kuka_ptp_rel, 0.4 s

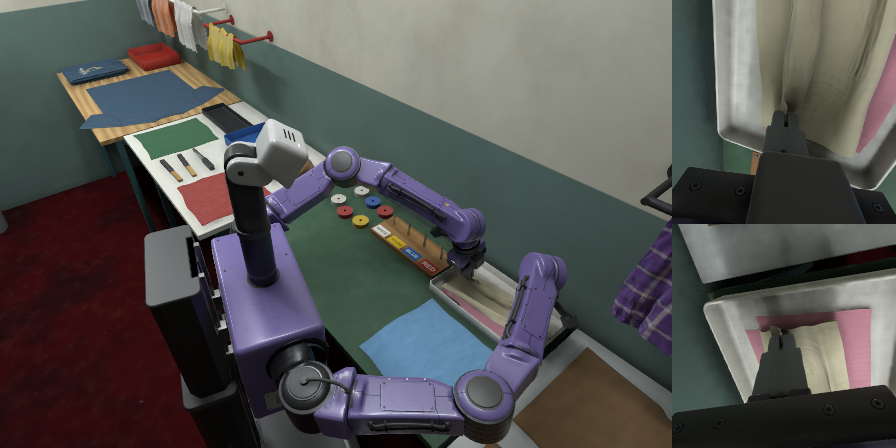R joints 98 34 87 73 -62 -95 -37, 655 -178 35, 26 8 -96, -93 -26 -27, 2. L joints 120 6 57 74 -44 -82 8, 599 17 33, 27 8 -96, -92 -26 -28, 2. Torso joints 541. Base. Camera -2 -633 887, 25 73 -63, 94 -35 -3

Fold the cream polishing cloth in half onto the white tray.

R: PTP_REL {A1 0.02, A2 1.31, A3 0.14, A4 2.35, A5 -2.78, A6 2.74, A7 0.13}
R: GRIP(0.9)
L: PTP_REL {A1 1.19, A2 0.12, A3 -0.76, A4 1.82, A5 -2.60, A6 2.02, A7 1.22}
L: GRIP(1.2)
